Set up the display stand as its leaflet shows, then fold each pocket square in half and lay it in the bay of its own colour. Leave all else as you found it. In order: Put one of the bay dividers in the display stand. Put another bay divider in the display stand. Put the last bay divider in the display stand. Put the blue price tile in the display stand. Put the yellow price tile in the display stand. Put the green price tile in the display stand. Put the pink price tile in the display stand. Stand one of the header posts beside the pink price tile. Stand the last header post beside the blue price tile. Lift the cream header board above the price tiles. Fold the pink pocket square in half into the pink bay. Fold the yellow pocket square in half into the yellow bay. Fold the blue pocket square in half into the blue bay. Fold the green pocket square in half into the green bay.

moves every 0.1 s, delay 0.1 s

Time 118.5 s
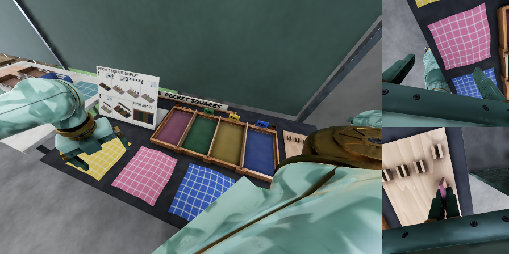C548 R661633335506598516593500464005e625532284 L434593300500600500581500558110e389536243 E465548

R500467499
R495467502500497500500
R487471507500493500500
R478480513500489501500
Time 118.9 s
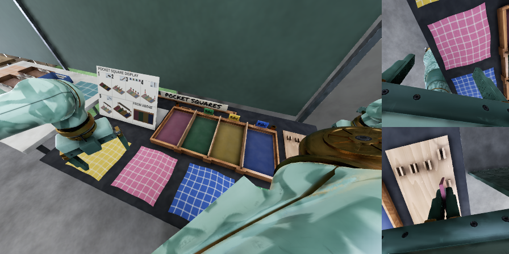C548 R660620336506598516594500467005e625523280 L434593300500600500581500558110e389536243 E465548

R471489517500485501500
R468493518500483500500
R466493519500482500500
R467492519501482501500
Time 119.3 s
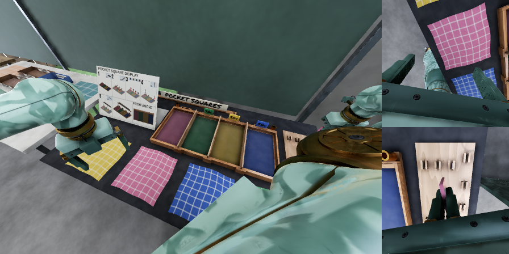C548 R649615343503599517599500486005e624519280 L434593300500600500581500558110e389536243 E465548

R467492519501483501500
R467493518500483500500
R466493519500482500500
R467494519500482500500
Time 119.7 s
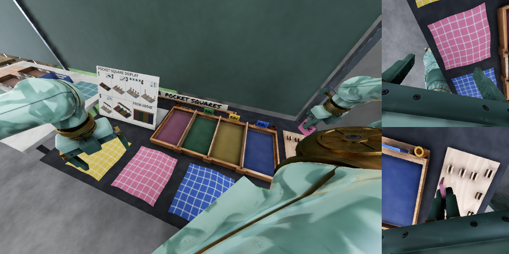C548 R632611352498599517599500517005e623518283 L434593300500600500581500558110e389536243 E465548

R467495519500483501500
R467497520500483501500
R467497521500483500500
R467497521501483500500
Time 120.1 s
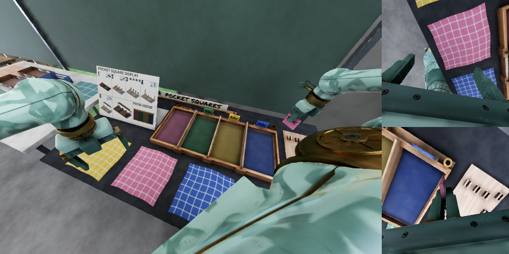C548 R619610360493599516592500539005e622520288 L434593300500600500581500558110e390536243 E465548

R468498520501483500500
R468498520500483500500
R467498520500483500500
R467498520500482500500
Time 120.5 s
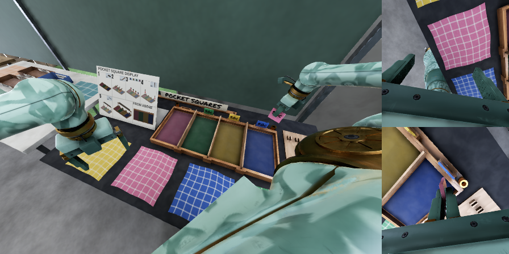C548 R603609370489599513577500564005e620525296 L434593300500600500581500558110e389536243 E465548

R468498520501483500500
R468497520501483500500
R468497520500483500500
R471498518500485500500
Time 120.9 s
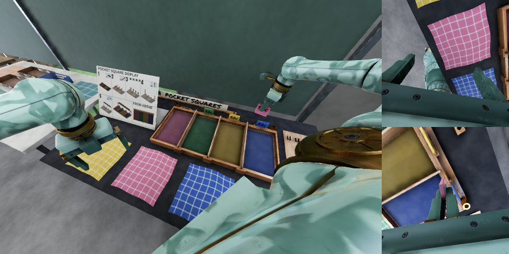C548 R588608379486599510557500582005e616532306 L434593300500600500581500558110e390536243 E465548

R475498515500487500500
R480498512501490501500
R485499509501492500500
R490499506500494500500
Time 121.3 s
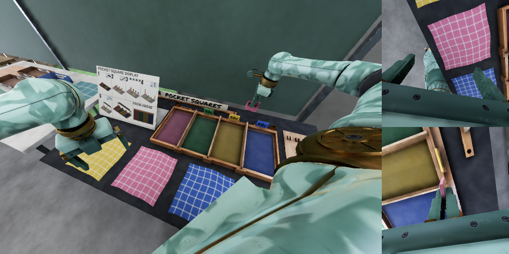C548 R578608385484598507541500591005e611539314 L434593300500600500581500558110e390536243 E465548

R494499504500497500500
hold
hold
R500499499
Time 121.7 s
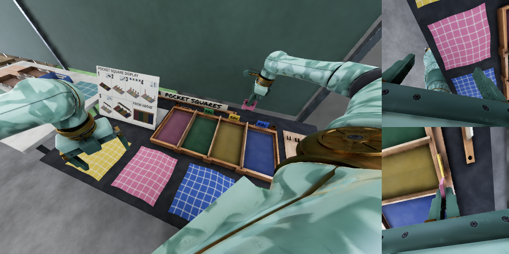C548 R576607386484598507537500593005e609541316 L434593300500600500581500558110e390536243 E465548

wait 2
B501501500
B504503500
B507505500
B509506500
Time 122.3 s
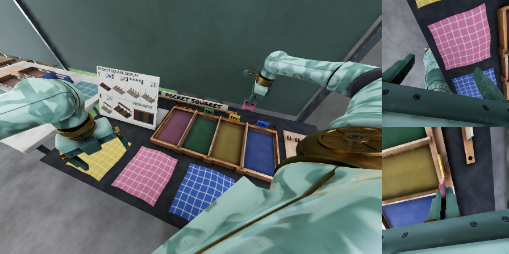C548 R576607386484598507537500593005e608541316 L433593300500600500581500558110e389536243 E465548

B511508500
B514510500
B516512500
B518513500
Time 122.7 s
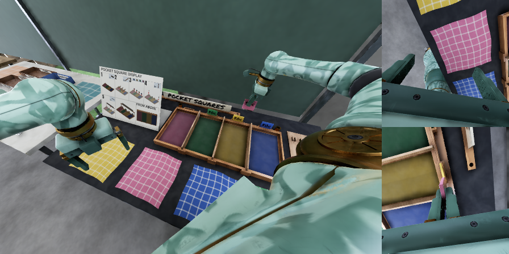C548 R576607386484598507537500593005e608541316 L434593300500600500581500558110e389536243 E465548

B521514499
B523516499
B524517500
B525518500
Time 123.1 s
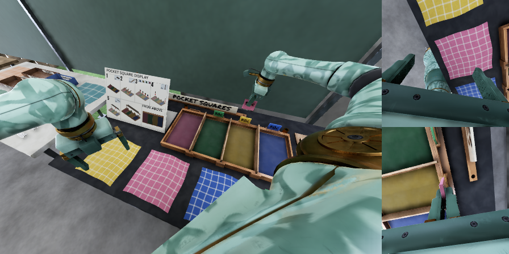C548 R576608386484598507537500593005e608541316 L434593300500600500581500558110e389536243 E465548

B526519500
B527520500
B528520500
B529520499
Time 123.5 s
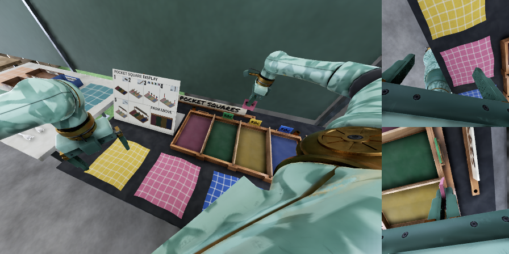C548 R576607386484598507537500593005e609541316 L434593300500600500581500558110e389536243 E465548

B529521499
B530521500
B529521500
B529521500
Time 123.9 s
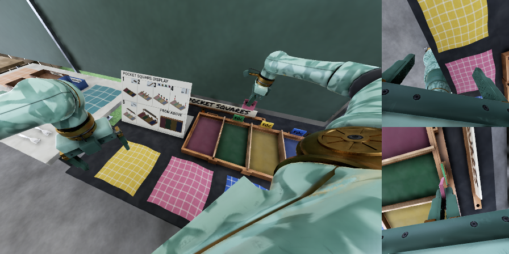C548 R576608386484598506537500593005e607541317 L434593300500600500581500558110e388536244 E465548

B528520500
B527519500
B526519499
B525518499
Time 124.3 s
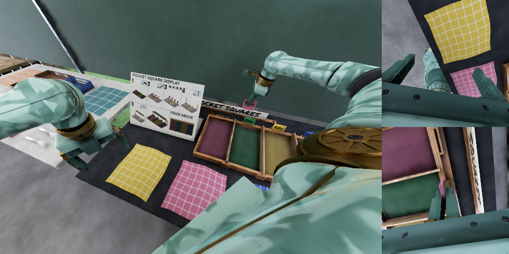C548 R576607386484598507537500593005e609541316 L434593300500600500581500558110e390536243 E465548

B523516500
B521515500
B520514500
B518512500
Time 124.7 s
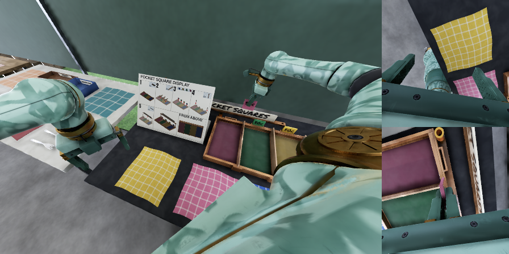C548 R576607386484598506537500593005e609541316 L434593300500600500581500558110e390536243 E465548

B515511500
B513509500
B510507500
B508506500
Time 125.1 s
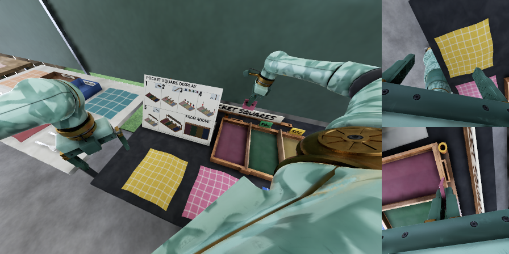C548 R576607386484598506537500593005e609541316 L434593300500600500581500558110e390536243 E465548

B505504500
B503502500
hold
hold
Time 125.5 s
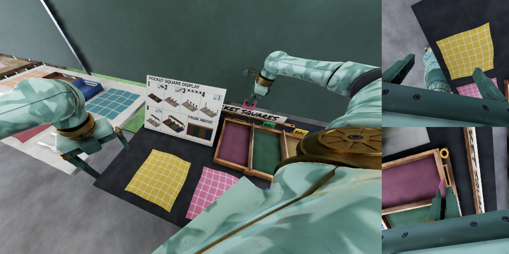C548 R576607386484598506537500593005e609541316 L434593300500600500581500558110e390536243 E465548

hold
hold
E498498
E485490
E467480
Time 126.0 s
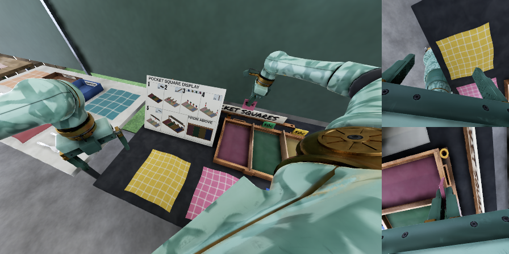C548 R576607386484598507537500593005e609541316 L434593300500600500581500559110e390536243 E465548

E458474
E466480
hold
hold
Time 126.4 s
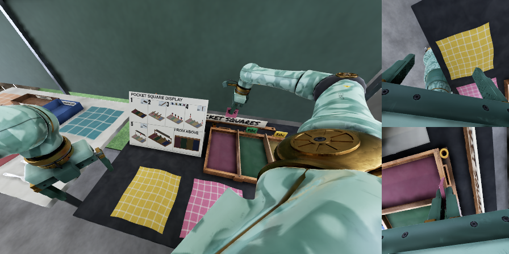C544 R555609394483598504525500597005e597542328 L425594290500600500573500568110e389538228 E458543

hold
hold
hold
hold
R499505500
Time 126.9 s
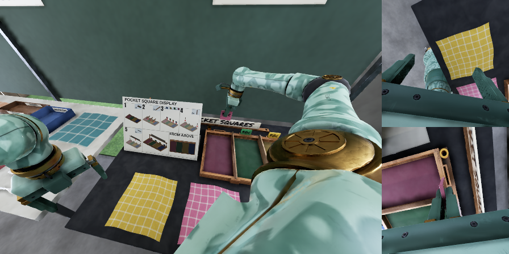C542 R548610396483598504520500598005e592543332 L423595286500600500570500572110e389538223 E455542

R497511501
R495518502
R493523502
R492525502
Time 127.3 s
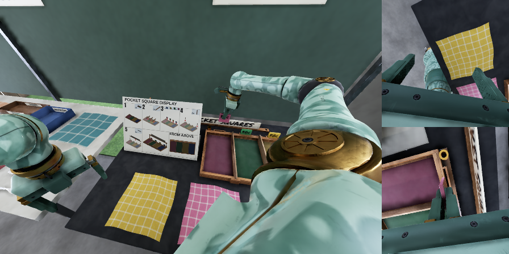C542 R546616397483598503520500598005e591545333 L423595286500600500570500572110e389538223 E455542

R493525502
R496525501500499500500
R498525500
R499520500
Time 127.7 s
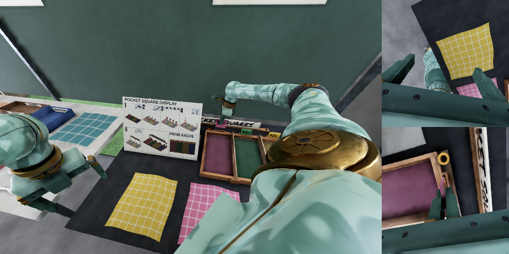C542 R544627398483598503519500598005e587550336 L423595286500600500570500572110e389538223 E455542

R500514500
R501507500
R500502499
hold
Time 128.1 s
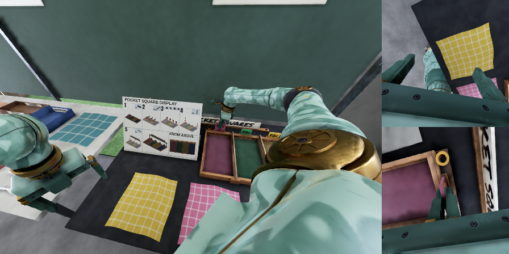C542 R544633398483598503519500598005e585553337 L423595286500600500570500572110e389538223 E455542

hold
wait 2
R501501499
R501503499
R500504500
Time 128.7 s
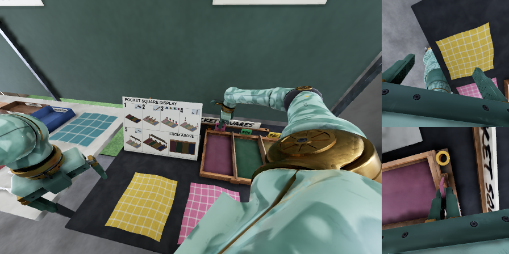C542 R544633397483598503519500598005e585553337 L423595286500600500570500572110e389538223 E455542

R500504500
R500504500
R500504500
R501504500
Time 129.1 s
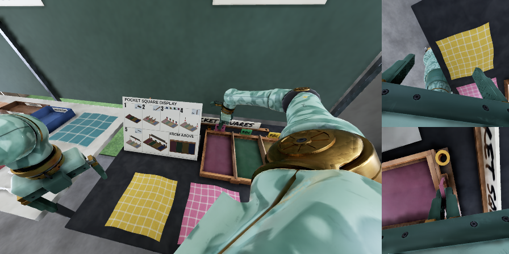C542 R544635398483598503519500598005e584554337 L423595286500600500570500572110e389538223 E455542

R501505500
R500505500
R500504500
R500504500
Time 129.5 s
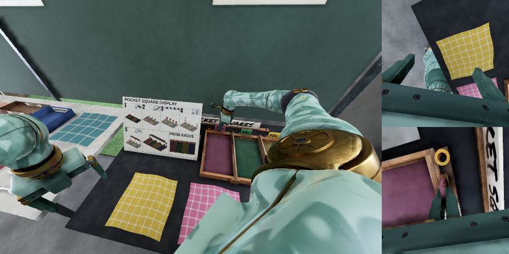C542 R544637398483598503519500598005e584555337 L423595286500600500570500572110e389538223 E455542

R500505500
R500505500
R500500500
hold
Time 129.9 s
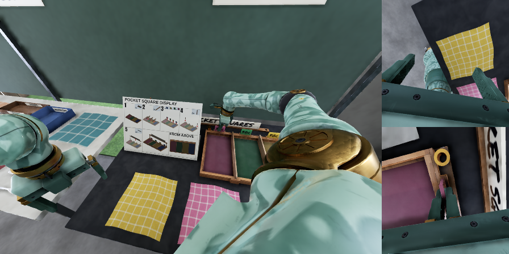C542 R544639398483599504519500598005e583555338 L423595286500600500570500572110e389538223 E455542

hold
hold
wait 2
R500500500500500500521
hold
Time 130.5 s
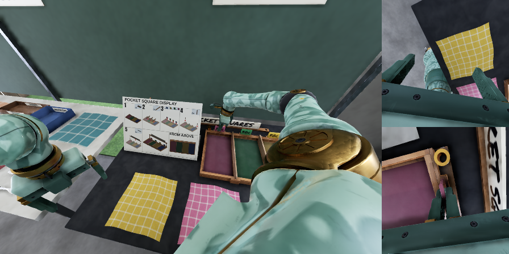C542 R544639398483599503519500598005e583555337 L423595286500600500570500572110e389538223 E455542

hold
R501499499
hold
hold
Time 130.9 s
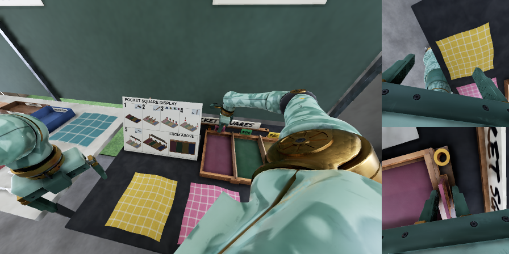C542 R544639397483599503519500598026e583555337 L423595286500600500570500572110e389538223 E455542

hold
hold
R500492500
R500483500
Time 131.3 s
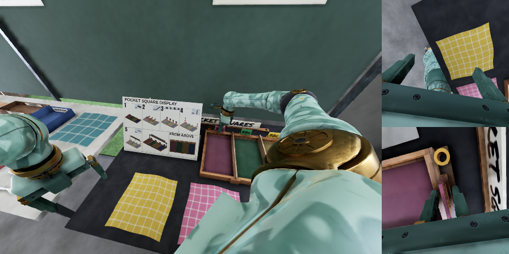C542 R544639397483599503519500598026e583555337 L423595286500600500570500572110e389538223 E455542

R500472500
R500464499
R498460500500500502500
R495459501501499504540
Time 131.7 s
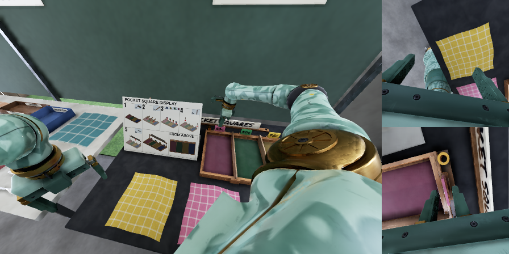C542 R544625397483598504519500598026e587550336 L423595286500600500570500572110e389538223 E455542

R490460503501496508540
R486461503501495511540
R484461504501495513532
R484463504502494513500
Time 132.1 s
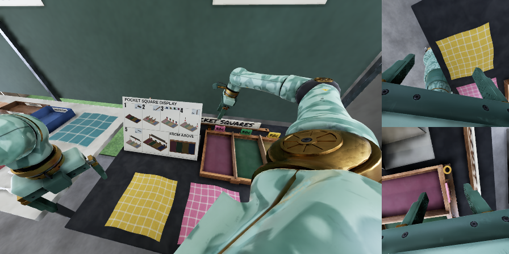C542 R539608399470595504514500599081e590545334 L423595286500600500570500572110e389538223 E455542

R487470503502495511500
R492480502501497507500
R496490501500499504500
R499497500
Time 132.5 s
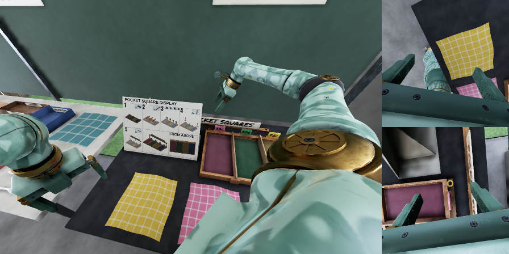C542 R534596400457590504508499600090e590544334 L423595286500600500570500572110e389538223 E455542

hold
hold
E507501
E526506
E554513
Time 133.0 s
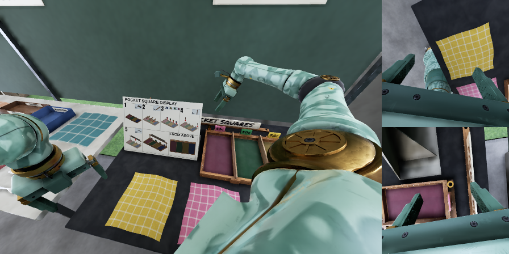C542 R534596400456590504508500600090e591543334 L423595286500600500570500572110e389538223 E455542

E586522
E615529
E638535
E651538
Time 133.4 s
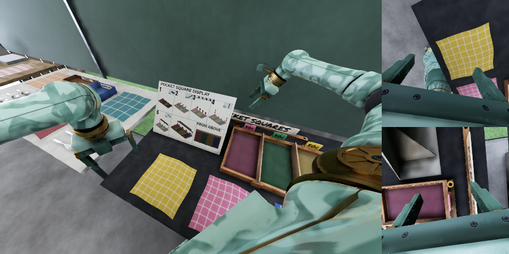C547 R586595382460590517539500592090e619542301 L445593309500600500589500546110e393536259 E473547

E654538
E647537
E632533
E608527
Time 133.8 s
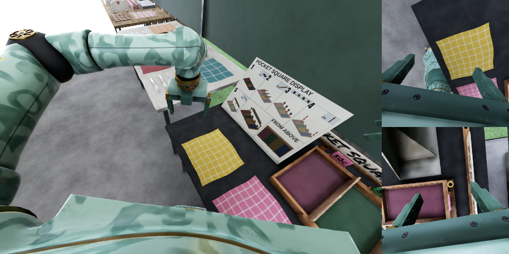C555 R655592312476590537583500555090e638539226 L497590328500600500599500490110e426534315 E507555

E577519
hold
hold
hold
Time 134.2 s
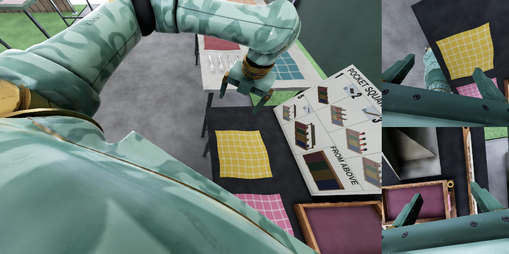C561 R674590237494590544599500513090e622537168 L539588321500600500585500447110e470532341 E533561

hold
hold
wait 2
R501499498499502500460
R504498496499504500500
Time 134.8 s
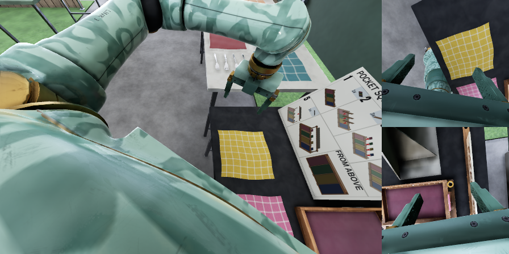C562 R675590230496590544600500509090e619537163 L543588320500600500583500444110e475532342 E535562

R508497492498508500500
R511496489497511501500
R513496487496513501500
R513496487496514501500
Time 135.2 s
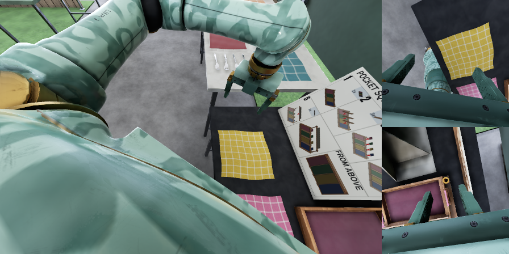C562 R678588226501591541600501496050e619537163 L543588320500600500583500444110e475532342 E535562

R513495486496515500500
R514495486496515500500
R514495486496514501500
R514496486496514501500
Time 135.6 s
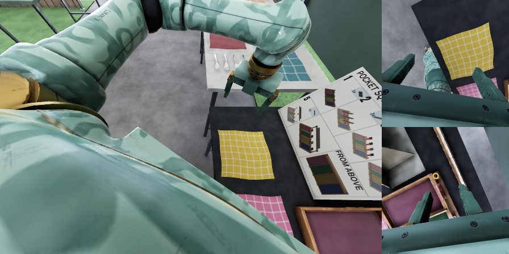C562 R685587220508594534596502474050e619536163 L543588320500600500583500444110e475532342 E535562

R514495486496514500500
R513495486496514500500
R512495486496514501500
R511496488496513501500
